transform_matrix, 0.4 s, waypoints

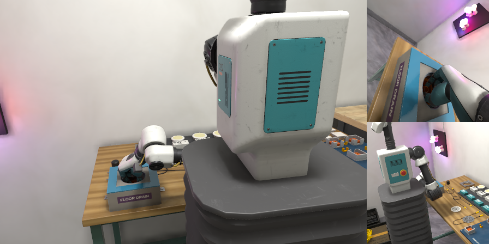R 294 -347 864, -10 -24 -97, 92 -39 0, 7, tips 15 32 125, 15 62 126, 7 44 67, -10 42 60, -21 40 54. Base. Camera 217 497 1384, -12 -93 -34, -99 14 -4
matrix: 0.381 0.919 -0.104 0.294 0.888 -0.395 -0.237 -0.347 -0.259 -0.002 -0.966 0.864; gripper: 0.007; thumb: 0.015 0.032 0.125; index: 0.015 0.062 0.126; middle: 0.007 0.044 0.067; ring: -0.010 0.042 0.060; little: -0.021 0.040 0.054
base: 0.000 0.000 0.000

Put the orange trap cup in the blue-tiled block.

matrix: 0.381 0.919 -0.104 0.294 0.888 -0.395 -0.237 -0.347 -0.259 -0.002 -0.966 0.872; gripper: 0.011; thumb: 0.016 0.030 0.125; index: 0.015 0.066 0.125; middle: 0.006 0.044 0.067; ring: -0.010 0.042 0.059
